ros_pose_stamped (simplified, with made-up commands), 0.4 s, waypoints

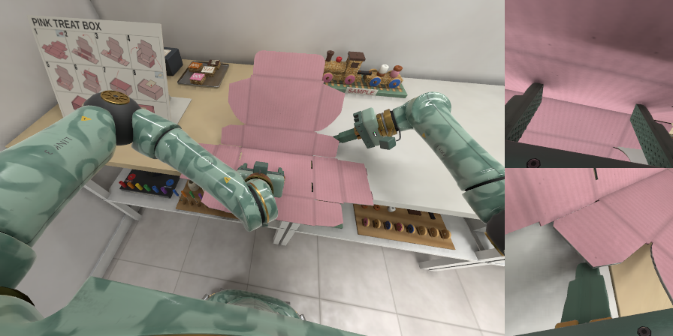R 632 -177 807, 7 74 -67, -1 68 74, 0. L 488 34 798, 79 1 -61, -1 100 0, 90. Base. Head 10 55. Camera 194 12 1231, 56 10 -82, 17 -99 0
right_pose: {position: {x: 0.6320, y: -0.1766, z: 0.8074}, orientation: {x: 0.012, y: 0.915, z: 0.402, w: 0.035}}
right_gripper: {position: 0.0000}
left_pose: {position: {x: 0.4881, y: 0.0338, z: 0.7978}, orientation: {x: -0.004, y: 0.898, z: 0.002, w: 0.440}}
left_gripper: {position: 0.0896}
base: {forward: 0.0000, left: 0.0000, turn_left: 0.000}
head: {pan: 0.169, tilt: 0.967}

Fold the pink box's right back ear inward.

right_pose: {position: {x: 0.5856, y: -0.1704, z: 0.8272}, orientation: {x: 0.013, y: 0.916, z: 0.400, w: 0.033}}
right_gripper: {position: 0.0002}
left_pose: {position: {x: 0.4875, y: 0.0355, z: 0.7866}, orientation: {x: -0.004, y: 0.905, z: 0.007, w: 0.426}}
base: {forward: 0.0001, left: 0.0000, turn_left: 0.000}
